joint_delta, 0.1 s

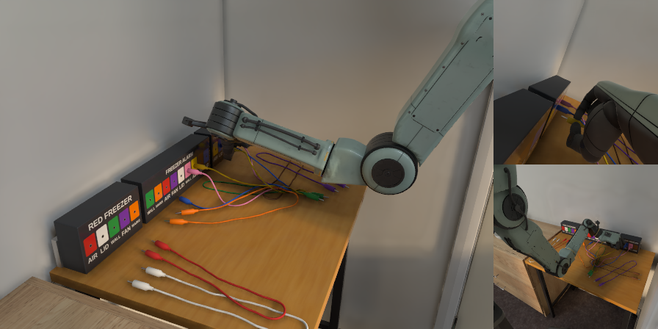R joints -9 19 85 -58 -89 89, 674 -110 51, 28 -32 -90, 7 -93 36, 0, tips 23 43 128, 25 67 131, 8 55 75, -14 52 68. Torso joints 620. Camera 131 798 494, 44 -80 -41, -88 -48 0

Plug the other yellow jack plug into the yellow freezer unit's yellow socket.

R500500500500501500500t501504499i500496498m500500500r500500499
